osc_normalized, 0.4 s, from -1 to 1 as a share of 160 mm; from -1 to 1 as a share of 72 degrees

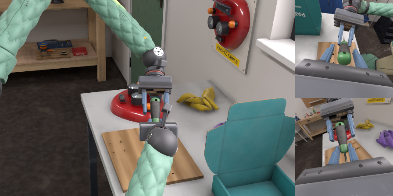R 659 266 948, -16 95 -26, 99 16 -1, 26. L 653 309 968, 13 -83 -55, -99 -16 0, 58. Camera 741 -809 1608, -9 88 -47, 99 12 4

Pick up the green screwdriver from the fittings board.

[0.000, -0.003, 0.001, 0.000, 0.000, 0.000, 1.00, 0.002, -0.006, 0.001, -0.001, 0.001, -0.008, 0.61]
